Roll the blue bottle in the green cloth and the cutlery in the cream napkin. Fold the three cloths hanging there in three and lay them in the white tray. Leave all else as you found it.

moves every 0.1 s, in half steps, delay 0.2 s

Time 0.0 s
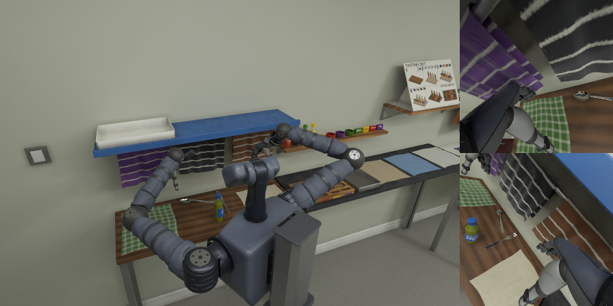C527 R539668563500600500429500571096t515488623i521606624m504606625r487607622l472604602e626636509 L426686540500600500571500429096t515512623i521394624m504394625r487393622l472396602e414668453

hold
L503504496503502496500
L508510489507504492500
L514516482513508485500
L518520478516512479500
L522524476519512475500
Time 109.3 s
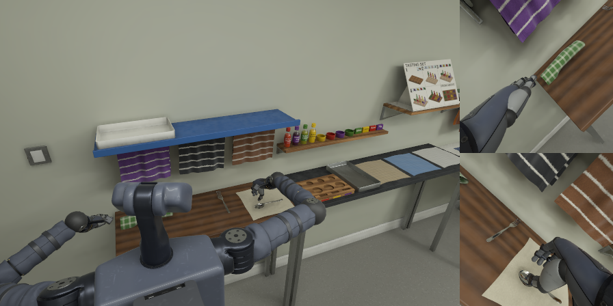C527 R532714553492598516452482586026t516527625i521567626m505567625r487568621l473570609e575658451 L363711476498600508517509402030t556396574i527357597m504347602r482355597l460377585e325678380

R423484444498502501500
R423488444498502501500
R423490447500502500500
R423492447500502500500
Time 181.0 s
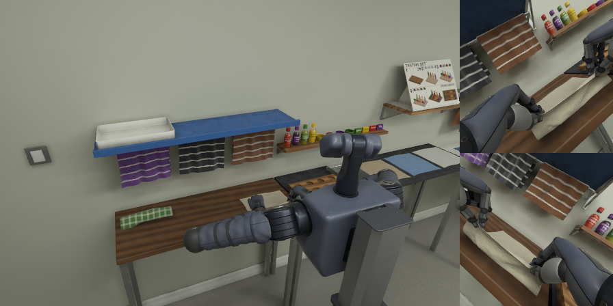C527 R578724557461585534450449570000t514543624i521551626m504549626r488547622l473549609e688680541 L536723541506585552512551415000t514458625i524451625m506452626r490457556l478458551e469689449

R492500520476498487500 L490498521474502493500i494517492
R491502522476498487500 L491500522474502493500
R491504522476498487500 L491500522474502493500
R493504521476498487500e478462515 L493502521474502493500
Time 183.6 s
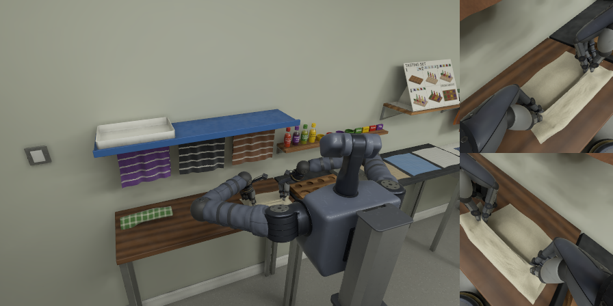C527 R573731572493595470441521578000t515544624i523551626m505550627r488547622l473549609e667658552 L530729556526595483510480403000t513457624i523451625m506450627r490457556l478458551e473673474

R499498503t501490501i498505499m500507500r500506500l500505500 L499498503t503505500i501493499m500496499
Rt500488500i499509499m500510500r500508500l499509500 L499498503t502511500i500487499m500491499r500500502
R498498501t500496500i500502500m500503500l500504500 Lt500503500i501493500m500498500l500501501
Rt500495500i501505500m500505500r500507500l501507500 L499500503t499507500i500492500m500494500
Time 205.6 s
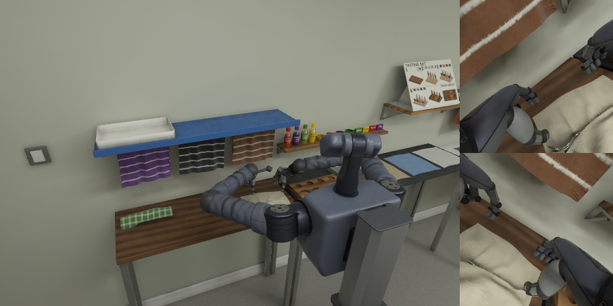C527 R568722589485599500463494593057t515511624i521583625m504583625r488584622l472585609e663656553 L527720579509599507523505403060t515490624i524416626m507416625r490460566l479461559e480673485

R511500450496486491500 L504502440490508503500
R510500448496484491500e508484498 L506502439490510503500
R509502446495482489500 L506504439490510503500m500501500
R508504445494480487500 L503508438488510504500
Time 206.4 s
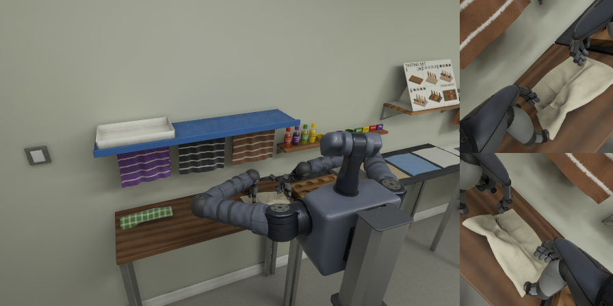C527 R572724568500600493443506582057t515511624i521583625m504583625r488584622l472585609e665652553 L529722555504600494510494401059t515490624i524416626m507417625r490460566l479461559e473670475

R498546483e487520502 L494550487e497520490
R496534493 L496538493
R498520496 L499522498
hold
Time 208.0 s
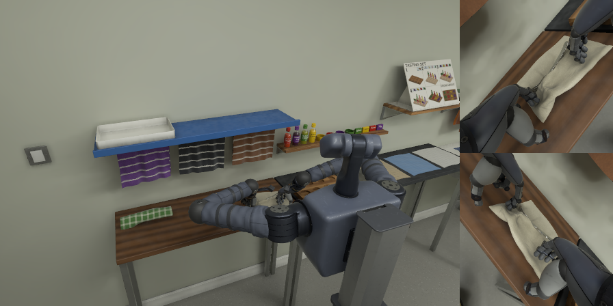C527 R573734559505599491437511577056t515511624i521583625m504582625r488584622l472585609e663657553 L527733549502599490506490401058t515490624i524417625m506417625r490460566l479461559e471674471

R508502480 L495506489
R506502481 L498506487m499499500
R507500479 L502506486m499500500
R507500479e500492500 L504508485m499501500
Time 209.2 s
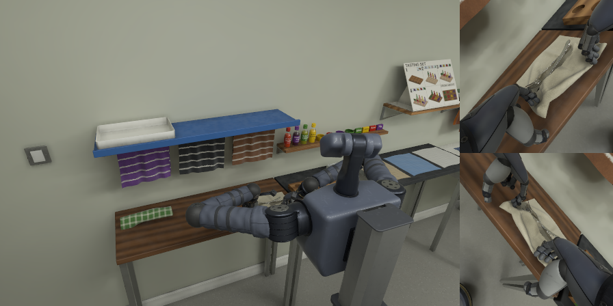C527 R578734546505600491436510576056t515511624i521583625m504582625r488584622l472585609e666658553 L529733540502600490506490401059t515490624i523416625m506416625r490460566l479461559e469674466

R508500480 L512508474
R508500480 L512508474
R506500481 L512508474
R506502481 L510508475
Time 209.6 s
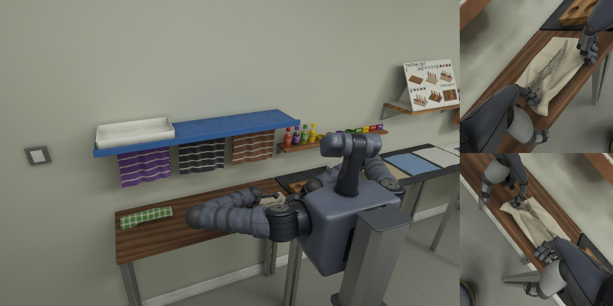C527 R580734541505600491436510576056t515511624i521583625m504582625r488584622l472585609e667659552 L531733535502600491506490401058t515490624i524417625m506417625r490460566l479461559e469675464

R505500487 L508508480
R502500495
hold
hold
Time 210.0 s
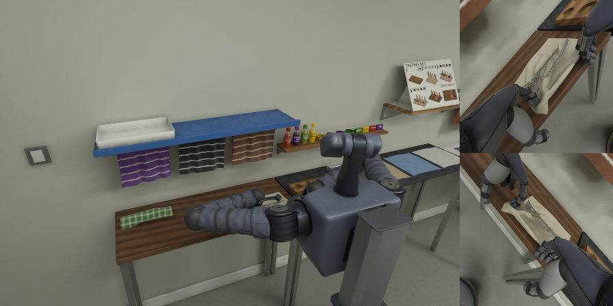C527 R582734537505599491436510576056t515511624i521583625m504582625r488584622l472585609e667660552 L533733531502600491506490401058t515490624i524417625m506417625r490460566l479461559e468676463

Li500501500
hold
hold
Lm500499501
Rt500501500r500498500l500498500
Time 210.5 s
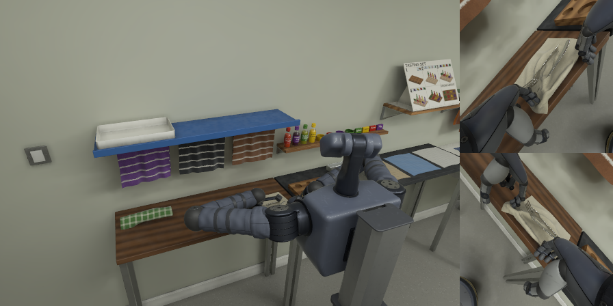C527 R582734537505599491436510576056t515511624i521583625m504582625r488584622l472585609e667660552 L533733531502600490506490401058t515490624i524417625m506417625r490460566l479461559e468676463

R500496500508502503500t500506500i500497500m500498500
R501492497517504507500t500503500m500497500r500497500l500497500e494504501 Lm500498500
R500490496523506511500t500510499i500495499
R497486499529506513500t500501500i500497500m500497500r500497500l500497500
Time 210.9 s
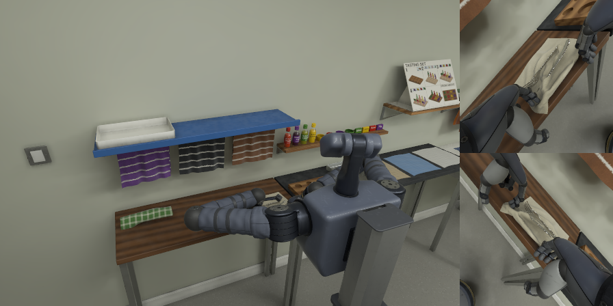C527 R582733537503600495437506577053t515514624i521581625m504581625r488582622l472583609e667660552 L533733531502600490506490401058t515490624i524417625m506417625r490460566l479461559e468676463

R496486500531506514500t500508500i500496500 Li499500500
R495488498532508515500t500499501m500497500r500496500l500497500
R493490499530508516500t500506499i500496499e470528502 Lm500499501
R491490500530506516500t500499500i500498500m500496500r500496500l500497500e465526502 Le499494503
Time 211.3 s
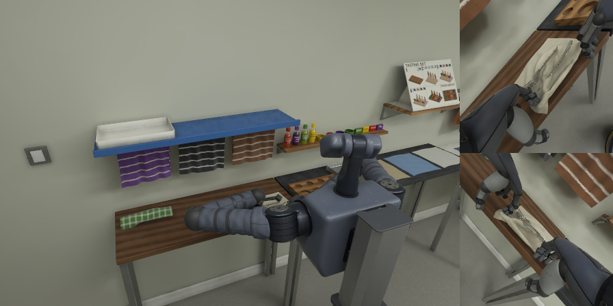C527 R581730538494598517441483579042t515520624i521577625m504578625r488579622l472580609e665664553 L533733531502600490506490401059t515490624i524417625m506416625r490460566l479461559e468676463

R489492501531506514500t500504499i500498500m500499499e459532498
R488494499531506514500t500509499i500496500m500498499r500497500l500497500e456534497 Li501500500
R487494500533504513500t500502500i500499500m500499500e454536493
R481494498535504512500t500507499i500496500m500496500r500498500l500497500e459544493
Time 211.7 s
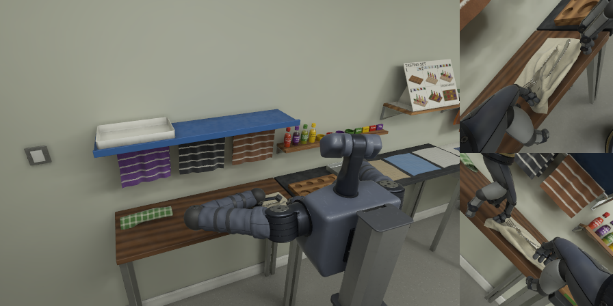C527 R578728538484590540449458575037t515522624i521574625m504575625r488575622l472577609e657670553 L533733531502600490506490401059t515490624i523416625m506416625r490460566l479461559e468675463

R479496497533504513500t500498500i500500501m500501500e464554486 Li500501500
R474496497532502511500t500506499i500496500m500499500r500497500l500497500e469556482
R470496499534502510500t500495501i500499500m500498500r500498500e469552482 Lm501499501
R470498502535502512500t500502500i500497499m500498500r500497500l500498500e470548479
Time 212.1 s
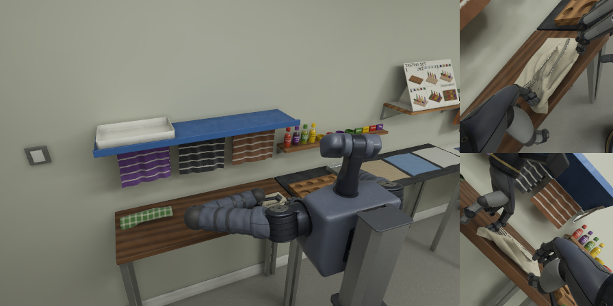C527 R574726539478576562456436563030t515527623i521571625m504573625r488573622l472574609e648680551 L533733531502600490506490401059t515490624i524416625m506416625r490460566l479461559e468675463

R471500505533502513500t500496501i500499500m500497500e476544478
R473500509533502513500t500502500i500498500m499500500r500498500l500498500e485542478 Lm500499501
R476502514533502513500t501512497i500494499m500498499e492540479 Li500500501
R481504520529502510500t500500501i500500501m500500501r500498500l500498500e499534480
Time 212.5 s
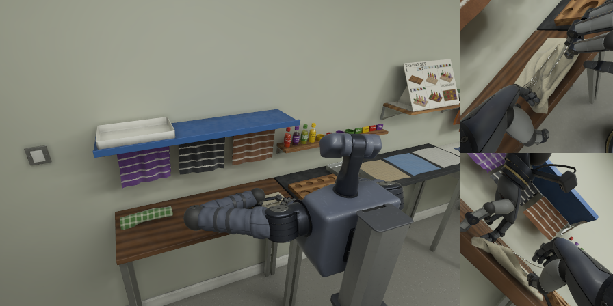C527 R567725540473555579463419545028t515527624i521568625m504571625r488569622l472572609e642690547 L533733531502600490506490401058t515490624i524417625m507416625r490460566l479461559e468675463

R486506525519502506500t500505499i500497499m500498500e511528486
R490508525508500503500t499493502i500502501m500498501e519520488
R496506515i500501500m500497500e514512493 Li501500500
hold
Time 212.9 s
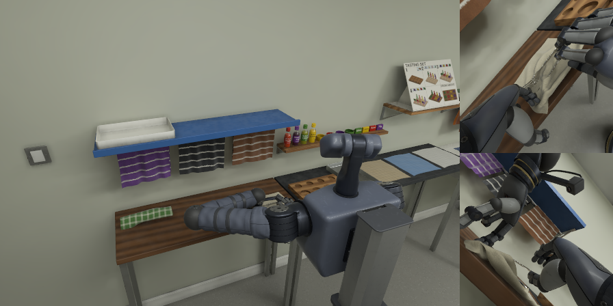C527 R563725545472538588469410529021t516532623i521565625m504570625r488567622l472570609e642698543 L533733531502600490506490401058t515490624i523417626m507416626r490460566l479461559e468675463

R500500500500500500500 Lm499499500
R498500501
hold
Li500500499
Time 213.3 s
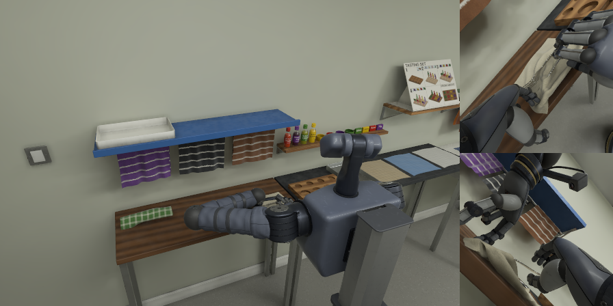C527 R563725546472538588469409529025t515527625i521567625m504567625r488567622l472570609e644699542 L533733531502600490506490401059t515490624i524416626m506416625r490460566l479461559e468675463

Rt500501500l501499500
R499502503i500499500m500499500
R496502506r500499500e507506496 Li500501500m500499500
R496502511t500504499l500499500e513510494
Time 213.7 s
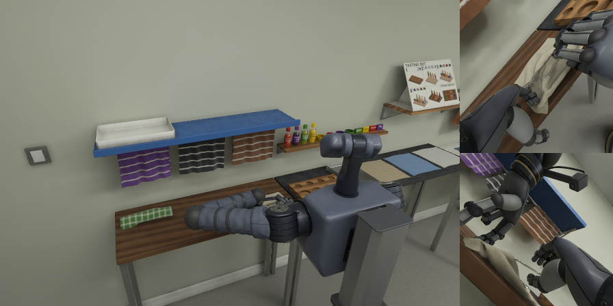C527 R563725546472538588469409529025t515527625i521567625m504567625r488567622l472569609e644699542 L533733531502600490506490401059t515490624i524416625m506416625r490460566l479461559e468675463

R496504511t500501500e513510494 L501506497
R496504511t500503499i500499500r500499500l500499500e513510494
R496504511501500502500t501506498i500497499m500498499r500498500l500498500e513510496 Li500501501
R496504511t500502500i500499500m500499500e511510495
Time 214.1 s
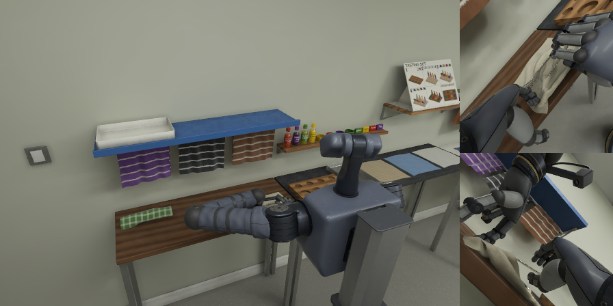C527 R562726548472538588469409529022t515529624i521566625m504566625r488566622l473568609e646701541 L533733531502599490506490401059t515490624i524416625m506416625r490460566l479461559e468675463

R496504511t500506499i500497500m500498500l500499500e511510495 Li500502501
R497502508t501510497i500495498m500497499e509508496 Lm501500501
Rt500497500i500501500m500501500
R498500501502498499500t499492502i500502501m500500501
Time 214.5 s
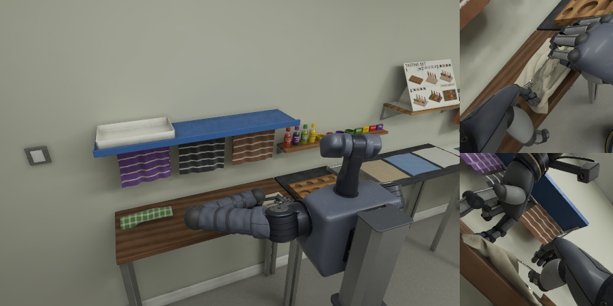C527 R562727550472537588469409529015t515534623i521563625m504565625r488564622l473567609e648703540 L533733531502600490506490401059t515490624i524416626m506416625r490460566l479461559e468675463

Ri500504502m500501501r500499500
R500500500500500500500t500498501i500501500l500498500 Lm500499501
Rt501508498i500496499m500498499r500497500l500496500 Li499501499
Rt500502500i500498500m500499500
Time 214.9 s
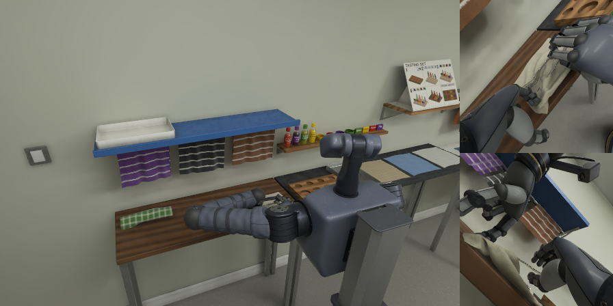C527 R561727550471537588469409528020t515530624i521564626m504565625r488564622l473567609e649704539 L533733531502600490506490401058t515490624i524417626m507417625r490460566l479461559e468675463

Rt501506499i500496500m500498500
Rt501509497i500495498m500497499
Rt500500501i500498500m500497500 Lm499499500
Rt500501500i500499500m500499500
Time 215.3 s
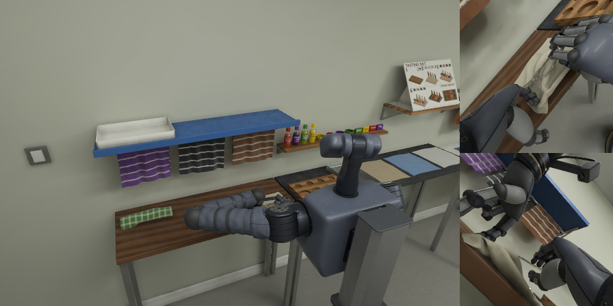C527 R561727550471537588469409528012t515535624i521561625m504563625r488562622l473563609e649704539 L533733530502600490506490401058t515490624i523417625m507416626r490460566l479461559e468675463

Rt500505499i500497500m500499500r500497500l500498500 Li501501500
Rt501510496i500494498m500497499
Rt499497501i500500501m500498500
Rt500498501i500501500m500499500r500496500l500496500 Li501500501
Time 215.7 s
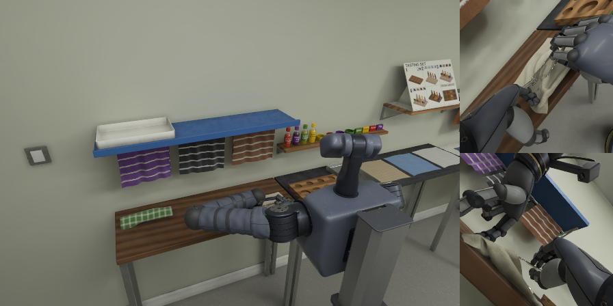C527 R561727550471537588469409528004t516540622i521557624m504561625r488560622l472562609e649704539 L533733530502599490506490401058t515490624i523417625m506416625r490460566l479461559e468675463

Rt500505499i500497499m500499500
Rt501513496i499493498m500497499r500501500l500501500 Lm500499500
Rt501511496r500498500l500498500
Rt501510496r500497499l500499500
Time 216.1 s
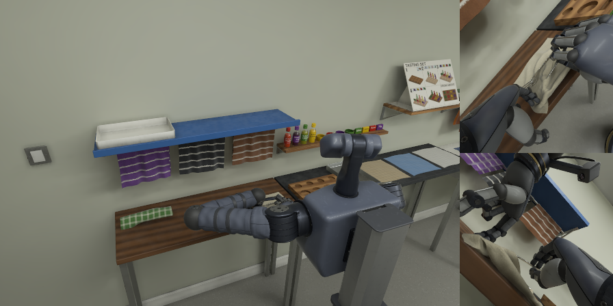C527 R561727550471537588469409528002t515541623i521556624m504558625r488556622l472558609e649704539 L533733530502599490506490401058t515490624i524417626m506416625r490460566l479461559e468675463

Rt501510496i500494498m500497499 Lm500501500
Rr500496498l501498500
Rt502511496m500498500r500497499
hold
Rt502512496
Ri500494498l500498499 Li499499500
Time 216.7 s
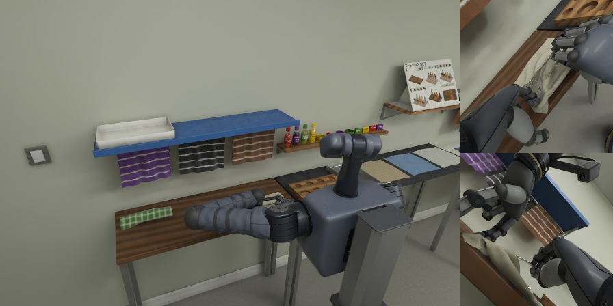C527 R561727550471537588469409528000t515542623i521554624m504556624r487556622l472558609e649704539 L533733530502600490506490401058t515490624i524417626m506416625r490460566l479461559e468675463

hold
Rt502513495m500498499
Rl500499500
hold
Ri499494498 Li501501500
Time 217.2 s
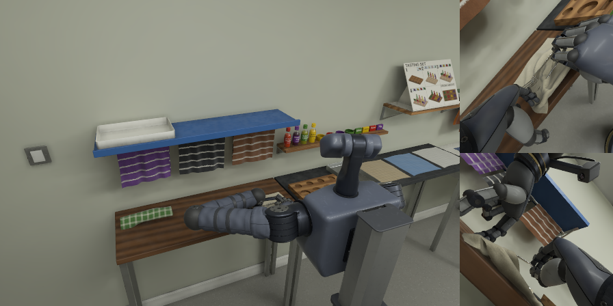C527 R562727550471537588469409528000t515542623i521554624m504556624r487556622l472557609e649704539 L533733530502599490506490401059t515490624i523416626m506417625r490460566l479461559e468675463

hold
L499498498
L496486500i500502500
R503496501496500502500 L492468506502500499500
R508490503494502505500i500493497e516504497 L490454512508498498500
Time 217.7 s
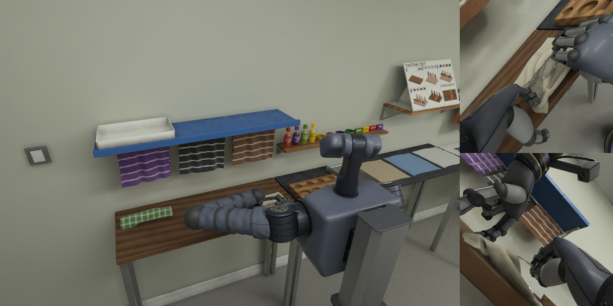C527 R561727550471537588469409528000t515542623i520554625m504556624r487556622l472557609e649704539 L533733530502599489506489401059t515490624i524416625m506417625r490460566l479461559e468675463

R518482505490500507500i500492497e535506494 L487450515512494496500i500499500
R530478507487498506500t501513495l499499500e550498498 L486454522515494495500i500499500
R541476511487496504500 L487460529515494495500
R551480513485492501500 L490468534512494496500
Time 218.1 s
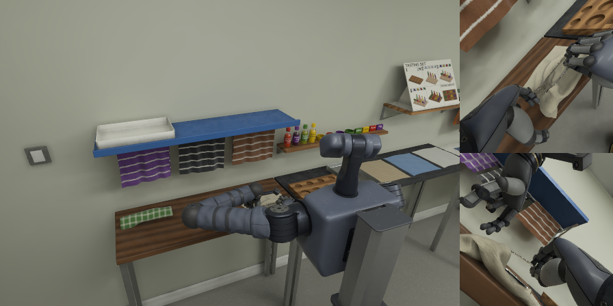C527 R564724551470541586472410533000t515542623i521554625m504556624r487555622l472556609e653704539 L531724533504600496509496400058t515490624i524417625m506417625r490460566l479461559e466671461

R554484514487490500500 L494478534507496496500
R553486516488490499500e573456509 L497486530505498497500
R550486520488490499500e572450505 L497490526505498497500
R549484523490490498500e575448499 L498492523
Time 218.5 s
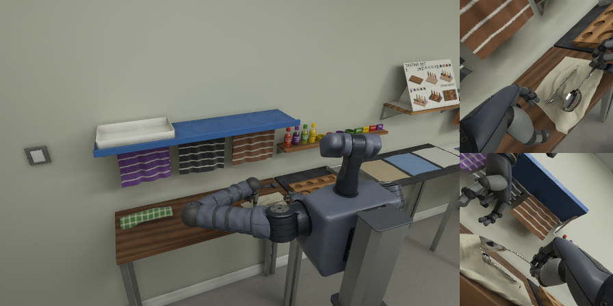C527 R573721553465549580471413540000t515542623i521555625m504556624r487555622l472556609e668699540 L529718540507600503512502401058t515490624i524417625m506417625r490460566l479461559e466670461

R548484525490490498500e576448492 L501496520502500499500
R549484527490490498500e576446487 L504498518502500499500
R547482528491492500500e569448482 L504498513504500498500
R545482527491496500500e563454478 L503498510
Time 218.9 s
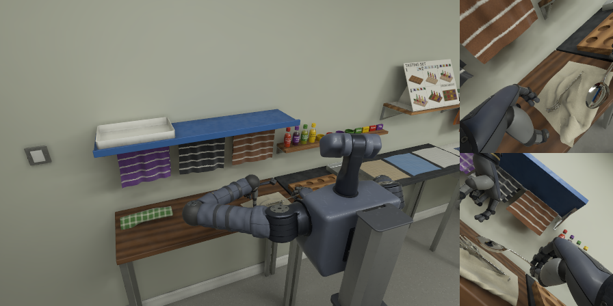C527 R585717559459556572466417545000t515542623i521555625m504556624r487555622l472556609e684688540 L529716546509599506513505401058t515490624i524417625m506417625r490460566l479461559e467670464

R544482530493498499500e556456477 L503500510501500497500
R541482533495498498500 L504502509
R540482536495498498500 L504500509
R536482538494498501500 L505498506499500498500
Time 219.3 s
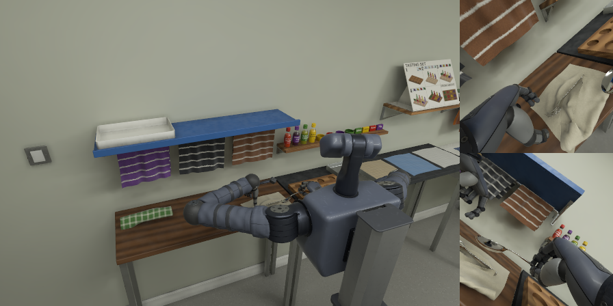C527 R595714565457560567464420549000t515542623i521555625m504556624r487555622l472556609e698677535 L530716548510599507513506401058t515490624i524417625m506417625r490460566l479461559e468670465

R536484540494498501500 L504500504
R534482541495498498500i499491496l501499500 L503500505501500497500
R532482542495500498500 L503500505
R528482544496500500500 L504500503
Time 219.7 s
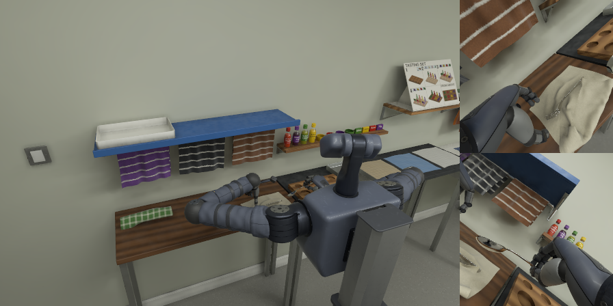C527 R603710573457564564463423552000t515542623i521555625m504556624r487555622l472556609e708670529 L531716550511599507513505401058t515490624i524417625m506417625r490460566l479461559e468670467

R523486538496498500500 L504500503
R518490527 L503500501
R510492515497500499500
hold
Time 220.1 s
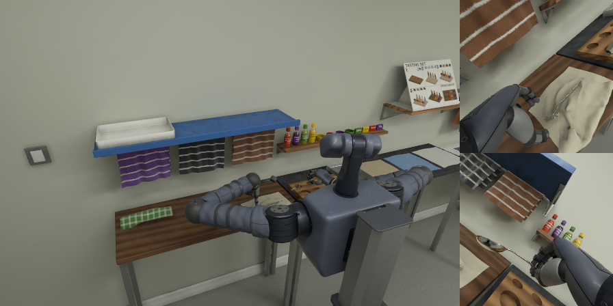C527 R609707582456566561462425554000t515542623i520555625m504555624r487555621l473555609e713665524 L532716551512599507513506401058t515490624i524417625m506417625r490460566l479461559e469671467

L500500500
hold
Lt500499500i500501500m500501500
Rr500499500l499500500 L509500505501498497500t500496500i500502500m500502500
L524500513501496497500t500492500i500504500m500504500r500500498l500500498
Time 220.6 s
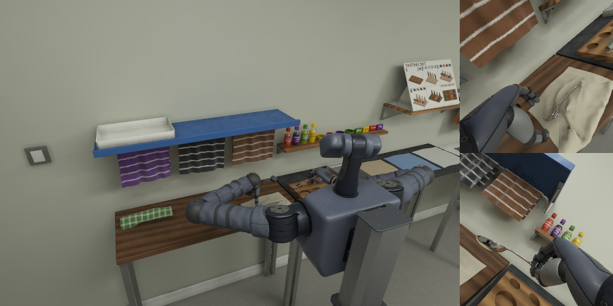C527 R610706583457567560461426555000t515542623i520555625m504555624r487555621l473555609e714664523 L532716551512599507513506401058t515490624i524417625m506417625r490460566l479461559e469671468

L541502524499492498500t500495500i500502500m500502500r500500499l500499500
L557504534498490496500t501487498i500507499m500507498r500499498l500500499e538508564
L563508538498488496500t500499500i500501500m500502500r500500501l500500501e545508569
L563510538499486498500t500492499i500505500m500505499r500500499l500500499
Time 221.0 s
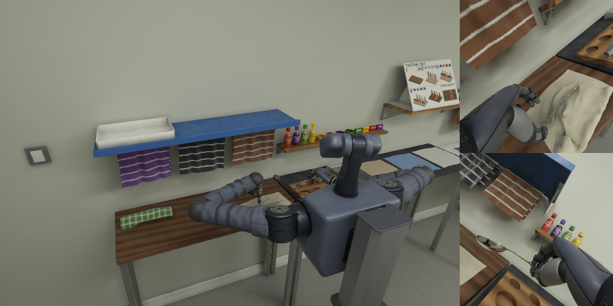C527 R610706583457567560461426555000t515542623i520555625m504555624r487555622l472556609e714664523 L537716553513599508516505401049t515484624i524420625m506420625r490460565l479461558e472672473

L563514538500486496500t499503501i500502501m500502501r500500501l500500501
L561516539500486496500t500495500i500504500m500503500
L558524536498488496500t500503501
L555532535497490499500t500501500m501500500r500500501e559518547
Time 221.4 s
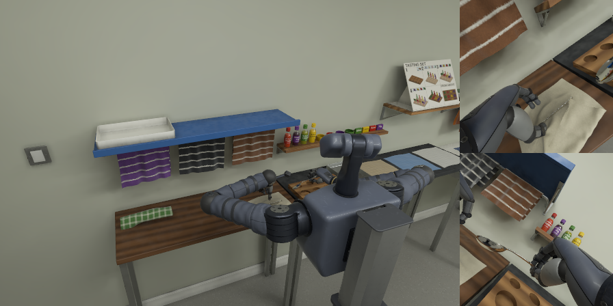C527 R610706583457567560461426555000t515542623i520555625m504555624r487555622l472556609e714664523 L551718562516598508526504403038t515477624i524424625m506425625r490460565l478461558e483675487

L544544530497490499500i500501500m501502500e551518535
L530558521497492499500i500501500e539526521
L516556510497494499500
L505540502
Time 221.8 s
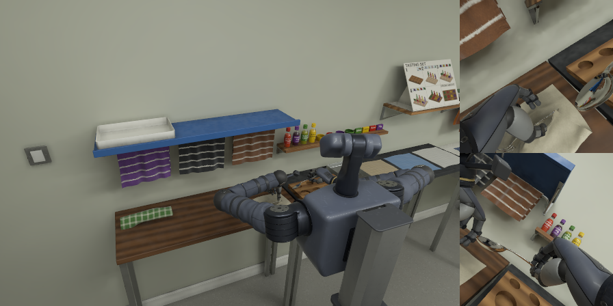C527 R610706583457567560461426555000t515542623i520555625m504555624r487555622l472556609e714664523 L563725569517598507534501406038t515479624i524426625m507426625r490460566l478461559e495680497

L502524499
L499510498
hold
hold
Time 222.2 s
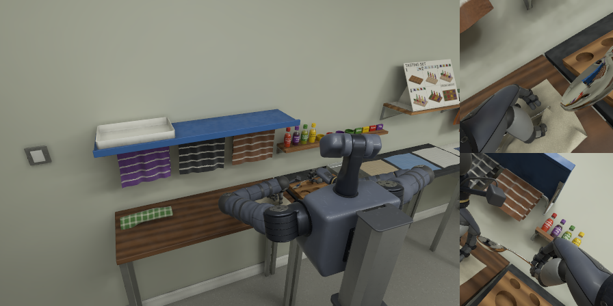C527 R610706583457567560461426555000t515542623i520555625m504555624r487555622l472556609e714664523 L565735571517598506537500407037t515479624i524427625m507427625r490460566l478461559e499685498

R500500500
L500502500
Rt500513495i500490496m500499500l500499500 L500504500
L500506500
L500508500m499499501
hold
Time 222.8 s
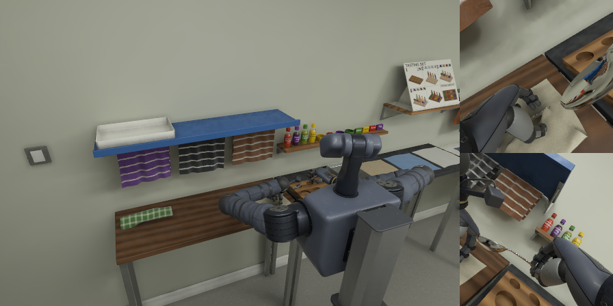C527 R610706583457567560461426555000t515542623i521554625m504556624r487555622l472555609e714664523 L565735571517598507537500407037t515479624i524427625m507428624r490460566l478461559e499685498

hold
Lm500498502
Lt500501500i500499500m500496502
L501508497t500503500i500497500m500493502
L502508495t500501500i500499500m500494502
L502508495t500505500i500496500m500489502
L502508495t500501500i500499500m500492502
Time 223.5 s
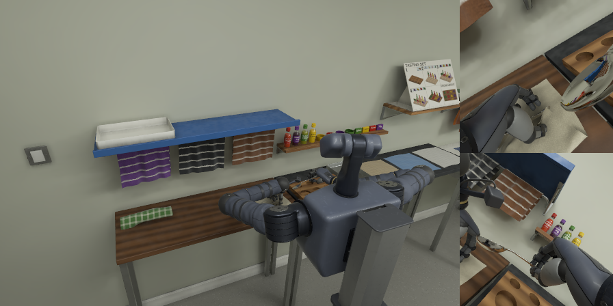C527 R610706583457567560461426555000t515542623i521554625m504556625r487555622l472555610e714664523 L565735571517598507537501407038t515480624i524426625m506428625r490460566l478461559e499685498

L501508493t500506500i500494500m500487501
L501508493t500501500i500499500m500490502
L502508495t500507500i500494500m500485501
L502508495t500501500i500499500m500489502
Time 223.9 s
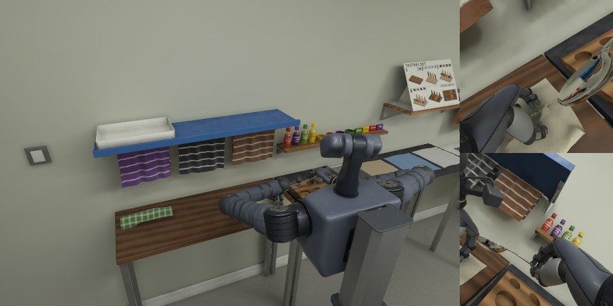C527 R610706583457567560461426555000t515542623i521554625m504556625r487555622l472555610e714664523 L566735569516598507537501407046t515483624i524423625m506423625r490460566l478461559e499685498

L502508495t500507500i500493500m500483501
L500508496t500501500i500499500m501490501
L500510496t500507500i500493500m501484500
L500508496t500502500i500499500m500491501
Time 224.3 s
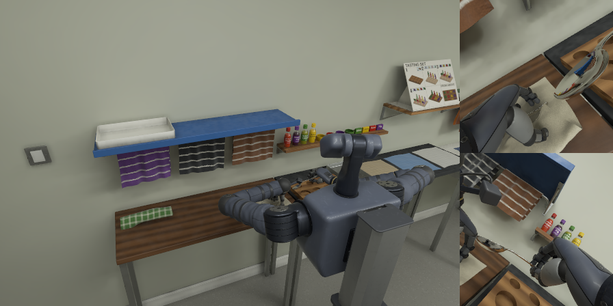C527 R610706582457567560461426555000t515542623i521554625m504556625r487555622l472555610e714664523 L566735568516598507537501407055t515487624i524419625m506416625r490460566l478461559e499686497

L500508496t500507500i500493500m500486500
L501508497t500502500i500498500m500492501
L500508496t500507500i500493500m500487500
L500508496t500503500i500498500m499493500
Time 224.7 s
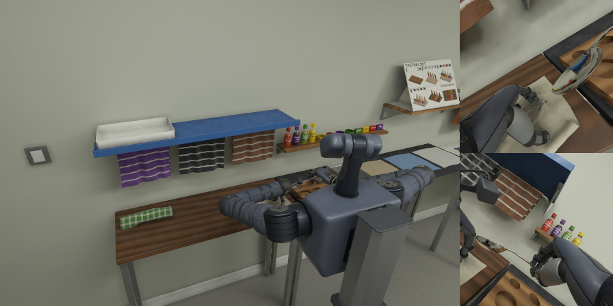C527 R610706583457567560461426555000t515542623i521554625m504556625r487555622l472555610e714664523 L567735567516598508537501407068t515493624i524413626m507407625r490460566l478461559e499686497

L500508496t500507500i500494500m499489499
L500508496t500503500i500497500m499494500
L500508496t500506500i500494500m499492500
L502508495i500497500m499496501
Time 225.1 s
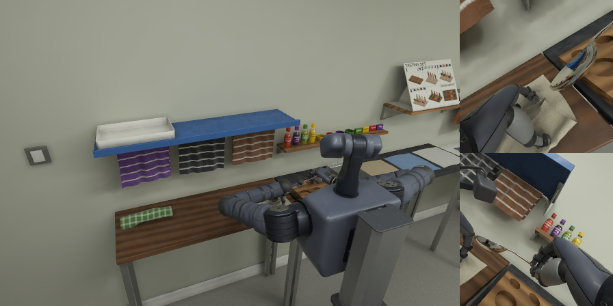C527 R610706583457567560461426555000t515542623i521554625m504556625r487555622l472555610e714664523 L567735566516598508536501407081t515499624i524408626m507399625r490460566l478461559e498686497

L502508495t500508500i500495500m499493500
L502508495m499496500
L500508496t501508498i500495500m499494500
L500508496t501504499m499496500
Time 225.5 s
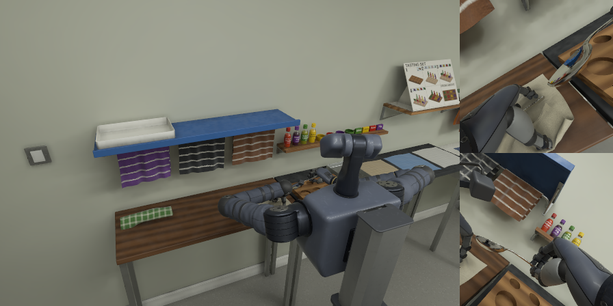C527 R610706583457567560461426555000t515542623i521554625m504556625r487555622l472555610e714664523 L568735565516598508537501407093t515506624i524401626m507394625r490460566l478461559e498687497

L502510495t500503499i500496499m499494500
L502510495m499496500
L500508496
Lt500499500m499500500
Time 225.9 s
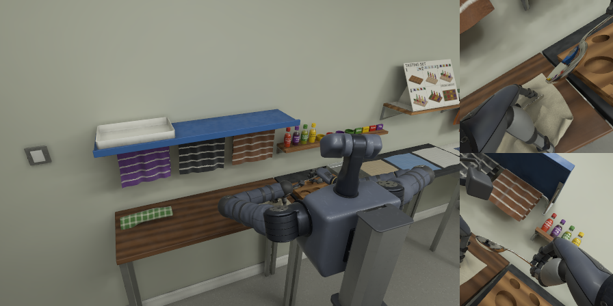C527 R610706583457567560461426555000t515542623i521554625m504556625r487555622l472555610e714664523 L568736564516598508537502407096t516513623i524397625m506390624r490460566l478461559e498687496

Lm499502501
Lm499503501
Lt500498501i500501501m499506502
L498502501495500498500t500499501m499507502
